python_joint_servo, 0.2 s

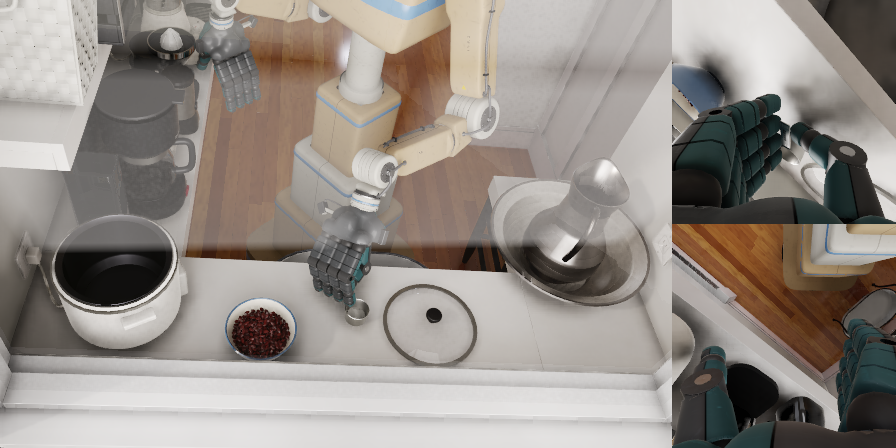R joints -9 -4 124 -4 -115 -95, 305 -241 43, 0 0 -100, 0 100 0, 156, tips 0 -96 181, 43 93 184, 14 93 184, -14 93 184, -43 93 184. L joints 0 23 99 1 -65 6, 527 457 38, 55 31 -77, -83 11 -55, 10, tips 0 22 181, 43 -14 184, 14 -14 184, -14 -14 184, -43 -14 184. Torso joints 734. Camera 1168 918 1166, -51 -40 -76, -72 69 12
right.servo_j([-0.163, -0.075, 2.165, -0.078, -2.007, -1.664])
right.gripper.move(0.156)
right.move_thumb(0.000, -0.096, 0.181)
right.move_index(0.043, 0.093, 0.184)
right.move_middle(0.014, 0.093, 0.184)
right.move_ring(-0.014, 0.093, 0.184)
right.move_little(-0.043, 0.093, 0.184)
left.servo_j([-0.003, 0.400, 1.732, 0.012, -1.143, 0.112])
left.gripper.move(0.010)
left.move_thumb(0.000, 0.022, 0.181)
left.move_index(0.043, -0.014, 0.184)
left.move_middle(0.014, -0.014, 0.184)
left.move_ring(-0.014, -0.014, 0.184)
left.move_little(-0.043, -0.014, 0.184)
torso.move(0.734)

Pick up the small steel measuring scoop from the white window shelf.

right.servo_j([-0.163, -0.074, 2.165, -0.077, -2.007, -1.663])
left.servo_j([-0.071, 0.393, 1.750, -0.022, -0.982, 0.173])
left.gripper.move(0.007)
left.move_thumb(0.000, 0.020, 0.181)
left.move_index(0.043, -0.008, 0.184)
left.move_middle(0.014, -0.016, 0.184)
left.move_ring(-0.014, -0.017, 0.184)
left.move_little(-0.043, -0.008, 0.184)
